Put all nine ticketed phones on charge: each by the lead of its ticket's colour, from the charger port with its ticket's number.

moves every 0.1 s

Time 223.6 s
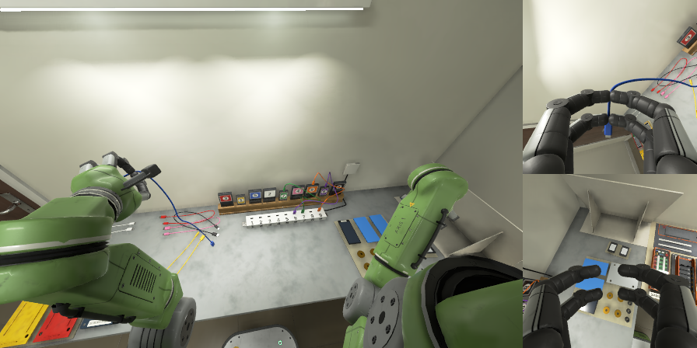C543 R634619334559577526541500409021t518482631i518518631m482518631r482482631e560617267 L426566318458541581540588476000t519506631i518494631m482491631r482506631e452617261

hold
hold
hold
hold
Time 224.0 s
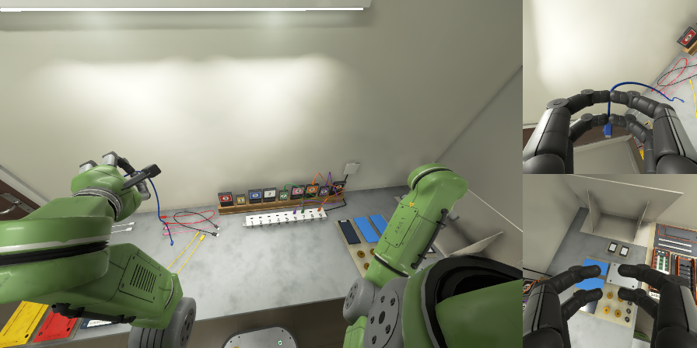C543 R634619334559577526541500409021t518482631i518518631m482518631r482482631e560617267 L426566318458541581540588476000t519506631i518494631m482491631r482506631e452617261

hold
hold
hold
hold
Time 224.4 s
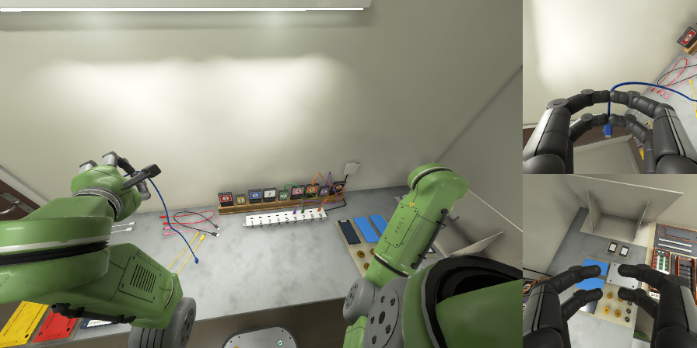C543 R634619334559577526541500409021t518482631i518518631m482518631r482482631e560617267 L426566318458541581540588476000t519506631i518494631m482491631r482506631e452617261

hold
hold
hold
L507500499499505502500
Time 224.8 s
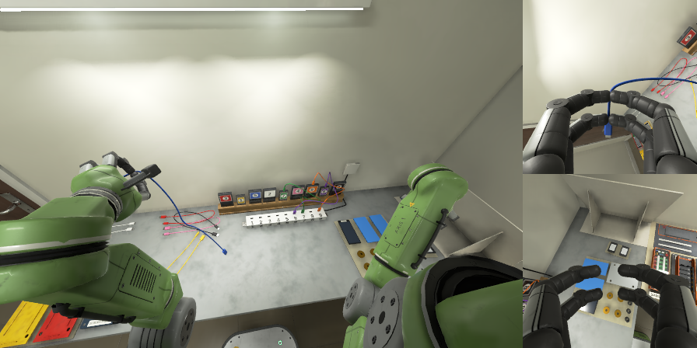C543 R634619334559577526541500409021t518482631i518518631m482518631r482482631e560617267 L427566318459541581539588475000t519506631i518494631m482491631r482506631e452617261

L516501500498510504500e502501491
L526501503496516506500e503501489
L535501505496521508500
L542501509496525510500
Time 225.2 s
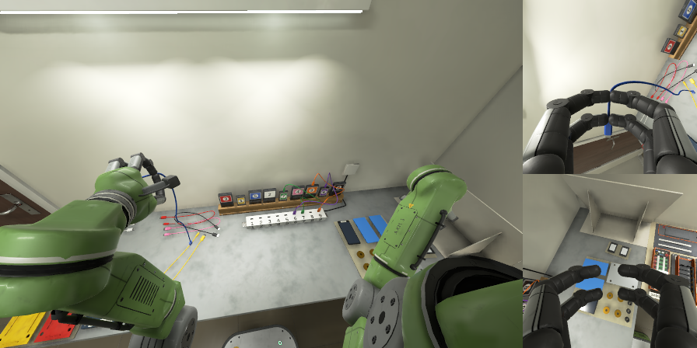C543 R634620334559577526541500409021t518482631i518518631m482518631r482482631e560617267 L439568320475542587523590463000t519506631i518494631m482491631r482506631e453618258

L546500513496528511500
L547499517496529510500
L547497519496530509500
L546496522495530509500
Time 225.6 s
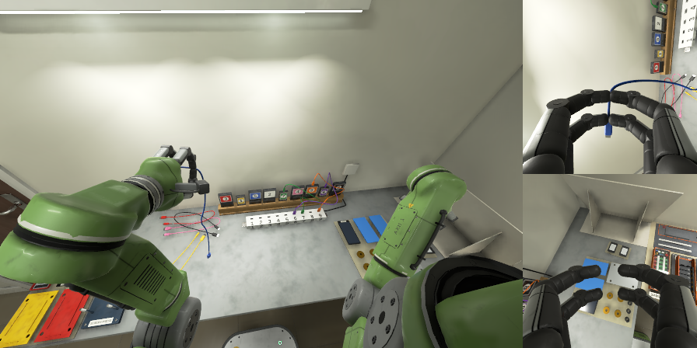C543 R634620334559577526541500409021t518482631i518518631m482518631r482482631e560617267 L459568328505546589492589454000t519506631i518494631m482491631r482506631e454616261

L545495523494530508500
L541495524493530507500
L537495524493530507500
L531497524492529508500
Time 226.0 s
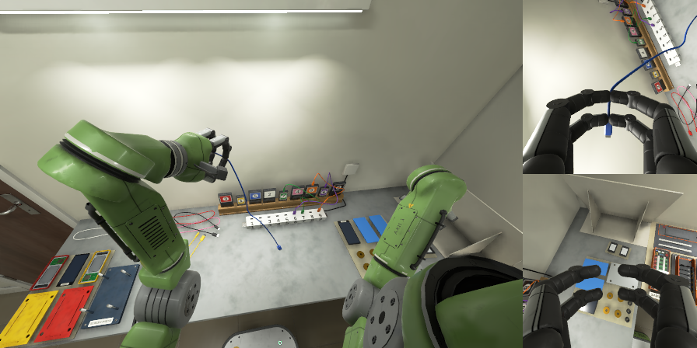C543 R634620334559577526541500409021t518482631i518518631m482518631r482482631e560617267 L477567338533558575463581454000t519506631i518494631m482491631r482506631e454607271

L527499524492529510500
L523503523492528511500
L520507522492527513500
L517513520493526515500
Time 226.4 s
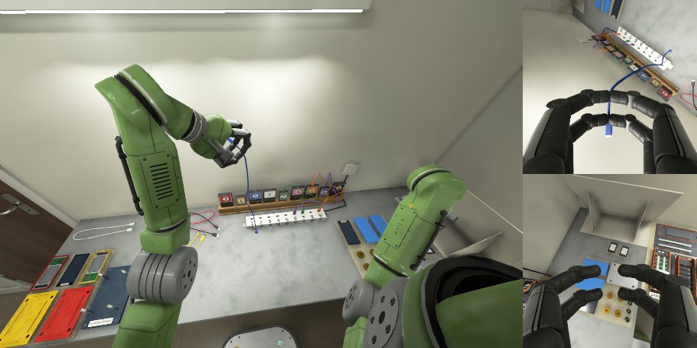C543 R634620333559577526541500409021t518482631i518518631m482518631r482482631e560617266 L487570347546573550434566465000t519506631i518494631m482491631r482506631e454593278

L514519518495525516500
L512525516497524518500
L511527513498523519500
L510528509499522521500
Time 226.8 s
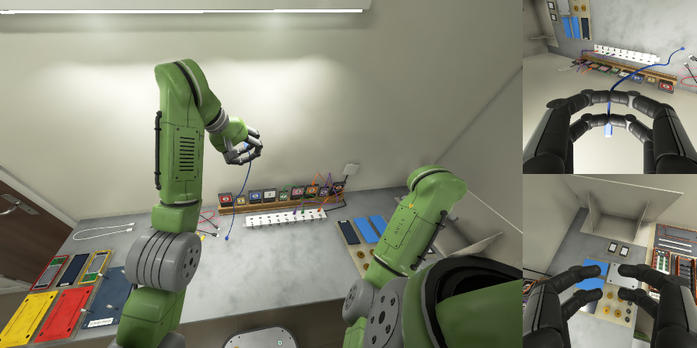C543 R634620333559577526541500409021t518482631i518518631m482518631r482482631e560617266 L492581354539587531411544489000t519506631i518494631m482491631r482506631e458582281

L510528506500522522500
L512526502501521523500
L514525500502520523500e522498504
L515523497503519523500e524506502
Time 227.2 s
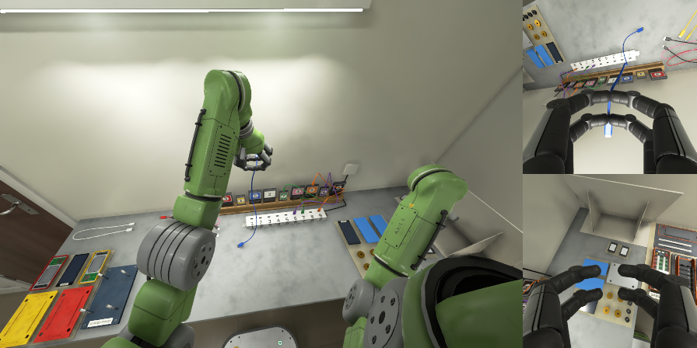C543 R634619333559577526541500409021t518482631i518518631m482518631r482482631e560617266 L497591355517596523402513517000t519506631i518494631m482491631r482506631e465576281

L515523496504519524500e524509499
L515521494506518525500e524508491
L514521493506516523500t500476477e522510488
L509512494504510515500e514508492
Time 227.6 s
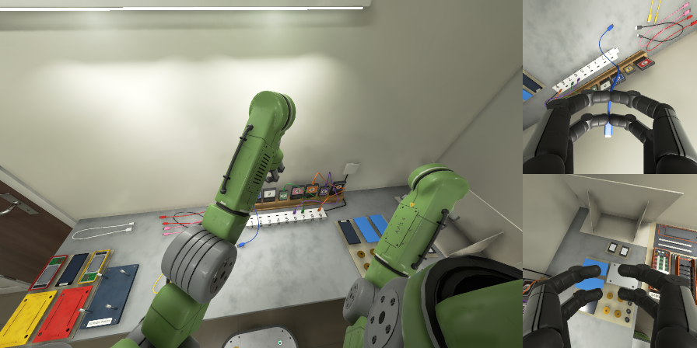C543 R634619333559577526541500409021t518482631i518518631m482518631r482482631e560617267 L503600353491595528411480540000t519506631i518495631m482491631r482506631e474580278

L503504497
hold
hold
hold
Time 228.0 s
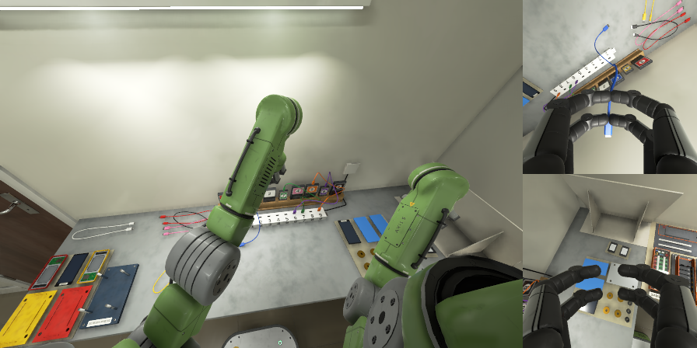C543 R634619333559577526541500409021t518482631i518518631m482518631r482482631e560616267 L503600353489595529412478541000t519506631i518495631m482491631r482506631e476580278

hold
L504508495504506510500
L509516493508512520500
L510520492510515525500
